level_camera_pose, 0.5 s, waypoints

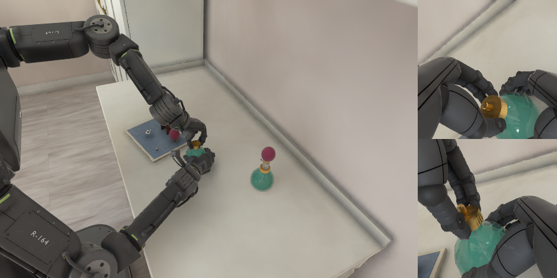R -28 643 637, -32 47 82, 93 -2 37, 64, tips 13 1 105, 19 76 106, 4 80 106, -10 77 103, -23 77 91. L -27 597 641, -1 100 0, -75 0 -66, 24, tips 13 -19 105, 20 -55 106, 5 -56 105, -8 -33 52, -18 -34 46. Base. Camera 1446, 2 67 74, 100 -2 0
R493661409468547582593498537064t500500500i500500500m500500500r500500500l500500500 L493649410499600500425500434024t500500500i500500500m500500500r500500500l500500500 B500500500

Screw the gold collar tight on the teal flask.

R493661409468547582593499537049t501544490i497475498m500486500r502492500 L493649410499600500409499541009t501484496i499510497m500505498r500500497l500499497
